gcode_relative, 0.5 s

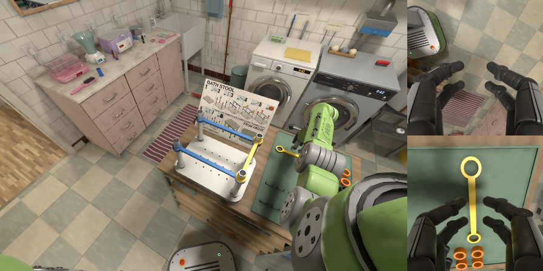R 515 -583 91, 6 -5 -100, 79 -61 7, 25, tips 18 -20 146, 18 20 147, -18 20 147, -18 -20 146. L 163 584 162, 0 0 -100, 26 97 0, 34, tips 18 25 146, 18 -25 146, -18 -25 147, -18 25 147. Base. Head -9 52. Camera 107 -13 821, 61 -10 -79, -17 -99 0

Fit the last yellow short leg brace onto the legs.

T1 G91 G1 X-1.2 Y1.2 Z-37.0 A0.0 B0.0 C0.0 S24.5
T2 G91 G1 X0.0 Y0.0 Z0.0 A0.0 B0.0 C0.0 S34.6
